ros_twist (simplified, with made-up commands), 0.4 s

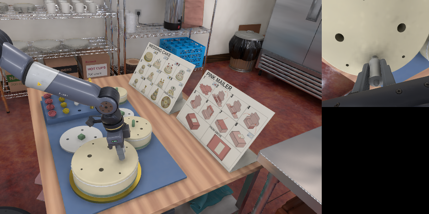R 631 -229 894, 18 -7 -98, 39 92 1, 23. Base. Camera 410 -829 1502, 44 72 -53, 88 -47 9

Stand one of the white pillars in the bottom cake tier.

twist: {linear: {x: 0.001, y: 0.000, z: -0.015}, angular: {x: 0.00, y: 0.00, z: 0.00}}
gripper: {position: 0.000}
cmd_vel: {linear: {x: 0.000, y: 0.000}, angular: {z: 0.000}}
